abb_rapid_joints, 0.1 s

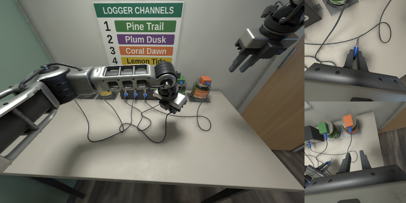R joints 113 55 -85 97 -90 94 40, 505 -282 1094, 40 0 -92, 2 -100 0, 28. L joints 89 13 -88 95 -106 75 44, 464 -66 912, 29 -25 -92, -65 -76 0, 13. Torso joints 346. Base. Camera 126 5 1230, 78 5 -63, 6 -100 0
T_ROB_R: MoveAbsJ [113.1,55.5,-85.4,96.6,-89.7,93.9,40.1], vmax, fine, tool0;
T_ROB_R: g_MoveTo 27.6;
T_ROB_L: MoveAbsJ [89.2,12.9,-88.1,95.2,-106.1,75.0,43.5], vmax, fine, tool0;
T_ROB_L: g_MoveTo 12.6;
Set_torso [345.6];
Set_base [0.0,0.0,0.0];

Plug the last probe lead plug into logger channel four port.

T_ROB_L: MoveAbsJ [89.8,14.1,-88.3,93.4,-107.1,76.9,49.5], vmax, fine, tool0;
T_ROB_L: g_MoveTo 0.0;
Set_base [0.1,0.0,0.0];
